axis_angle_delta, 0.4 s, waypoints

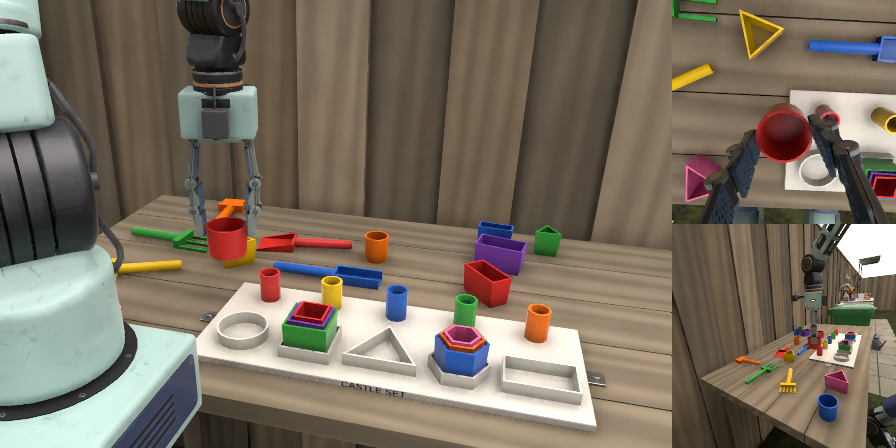R 400 6 884, -1 0 -100, 31 -95 0, 57. Base. Camera -300 -336 1202, 89 23 -39, 26 -97 1

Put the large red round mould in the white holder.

position: -0.1 -0.1 0.1; rotation: 0.65 -0.76 -0.01 0.8; gripper: 5.2
base: -7.5 -4.7 0.0
